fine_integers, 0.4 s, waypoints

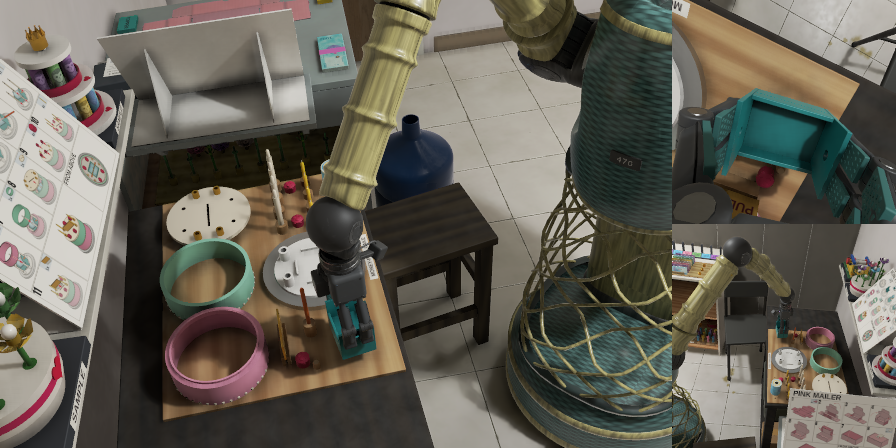R 765 -226 88, 0 0 -100, 54 84 0, 83. Camera 1337 366 1104, -50 -52 -69, -64 76 -11
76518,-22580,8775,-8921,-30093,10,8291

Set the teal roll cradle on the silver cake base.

73195,-27942,12775,-8852,-30160,-9,7489
